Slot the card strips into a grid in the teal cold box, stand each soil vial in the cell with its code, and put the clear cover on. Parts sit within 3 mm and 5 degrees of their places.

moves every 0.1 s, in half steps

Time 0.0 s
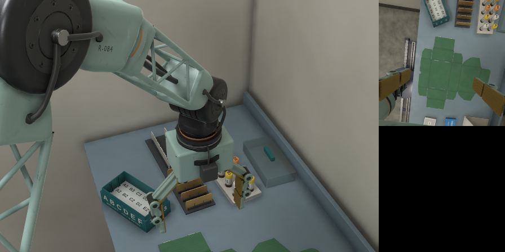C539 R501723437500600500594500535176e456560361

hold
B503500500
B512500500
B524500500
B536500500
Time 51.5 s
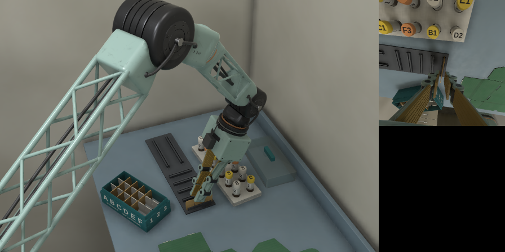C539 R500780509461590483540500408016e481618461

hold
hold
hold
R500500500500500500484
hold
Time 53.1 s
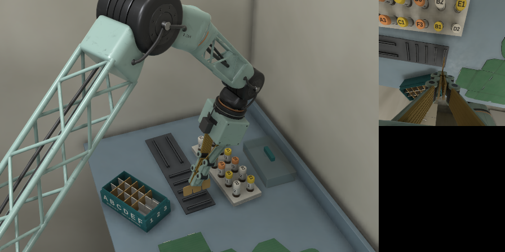C539 R496763508463591483544501410001e474605456

R403484480497466500500
R397494478497464500500
R397500478496464502500
R402500477496466502500
R417504481498470503500
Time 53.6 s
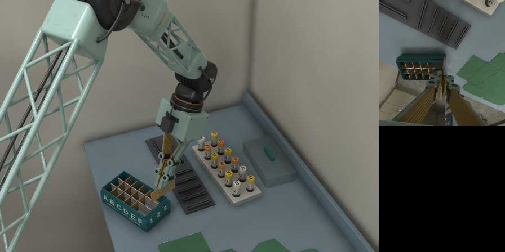C539 R471760503470591471569500428001e456595459

R435508487499478502500
R463514493499486502500
R485516497
R498512499
R500506500
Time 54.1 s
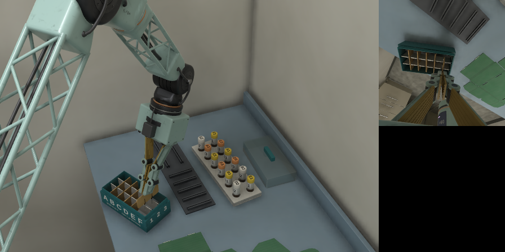C539 R462763500474591467577499436001e450595462

hold
hold
R500514500
R499526502
R499536502
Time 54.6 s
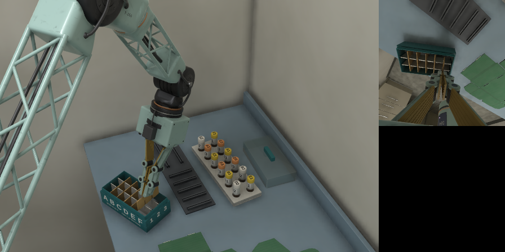C539 R462766501473591467577500436001e450597464

R498534499
R500534500
R500534500
R500528500
R500520500
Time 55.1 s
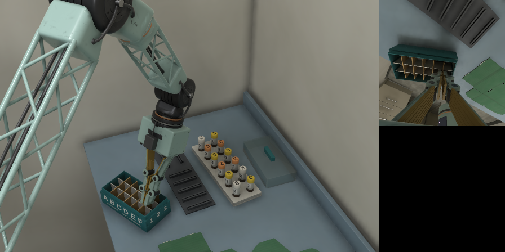C539 R462775501473590467577500436001e452602468

hold
R500504500
hold
hold
R500504500500500500521
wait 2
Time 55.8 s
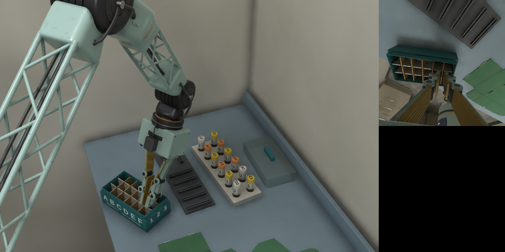C539 R462776501473590467577500436017e453603468

hold
hold
hold
R498490499
R498468499
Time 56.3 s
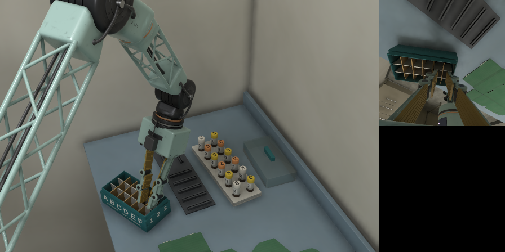C539 R462775501473591467577500436027e452603468

R513450510502502497500
R536446532505506494500
R559462551506512492500
R574484565510514490500
R582498571511516488500
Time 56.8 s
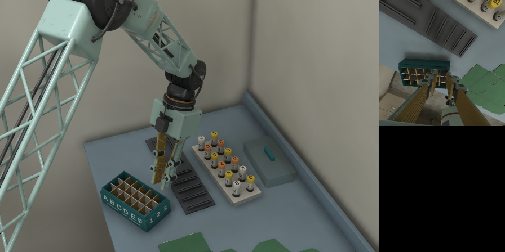C539 R474765512477594475571499430027e454598463

R583502573511516486500
R583504573511516486500
R583502573512516484500
R585502573513516485500
R585502573515516483500
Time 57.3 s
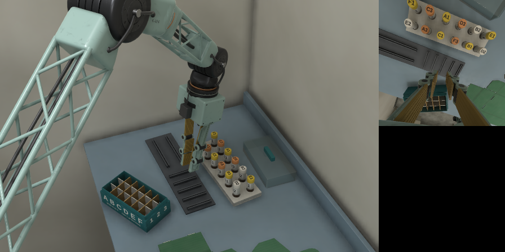C539 R496765530484598485560497420027e461606466

R585502573515516483500
R583502573513516482500
R584504575513516482500
R584502572515516483500
R575506563513514485500
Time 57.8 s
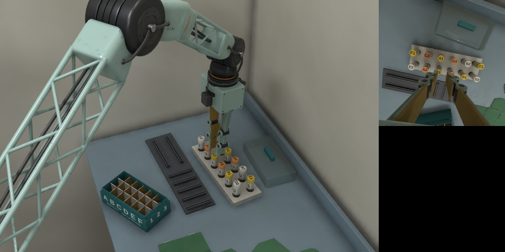C539 R517765549495600495548499412027e467615470

R561514552512512487500
R540524537
R521522518506504492500
R508518506
hold
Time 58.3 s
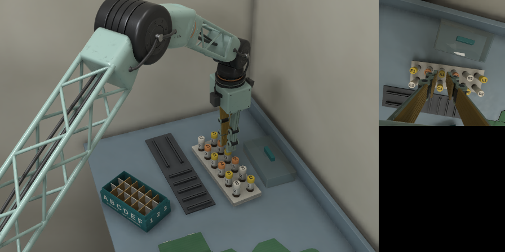C539 R524770555500600499544500410027e469622472

R500502500
hold
hold
R500518500500500500505
R500532500
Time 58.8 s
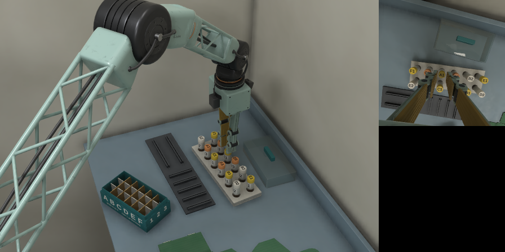C539 R524772555500600500544500410032e469622472

R502536501
R502522501
R500510500
hold
hold
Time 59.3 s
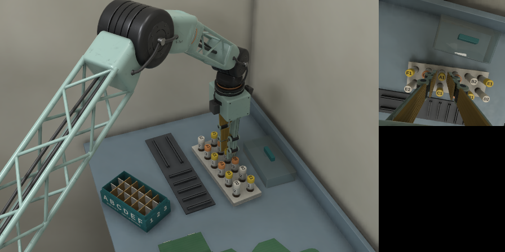C539 R524776555500600500544500410032e470625474

hold
R500500500500500500487
hold
hold
hold
R500496500
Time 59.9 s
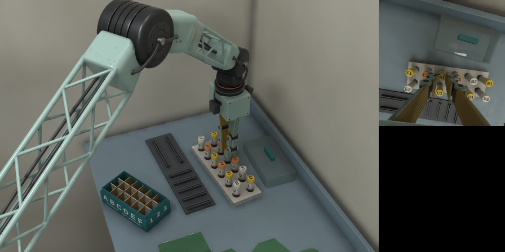C539 R524776555500600500544500410022e470625474

R500474500
R500446500500500500496
R500414500
R496398499500498500500
R471404489499496502500
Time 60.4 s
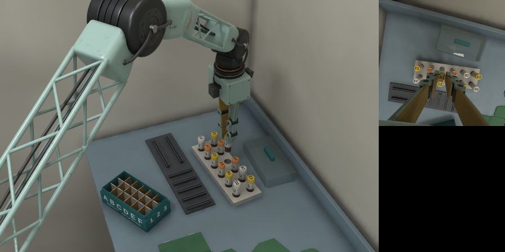C539 R523758555501600501545501411022e467616469

R442424477499492502500
R415460464497490500500
R399486458497488500500
R392502455496486502500
R390500454496486502500
